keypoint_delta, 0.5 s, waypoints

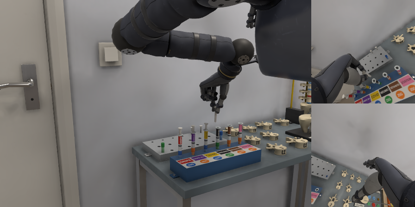R 376 -71 1022, 0 100 0, -31 0 95, 96, tips 15 -12 123, 21 106 124, 4 106 125, -13 107 122, -28 104 102. L 197 210 888, -3 100 6, 46 6 -88, 0, tips 15 -38 125, 16 -56 126, 6 -44 67, -10 -41 59, -22 -40 54. Camera 367, 0 21 98, 100 2 0

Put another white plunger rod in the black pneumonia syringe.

R500500500 L503504495502500494498499502t501494498i501506498m500500500r500500500l500500500
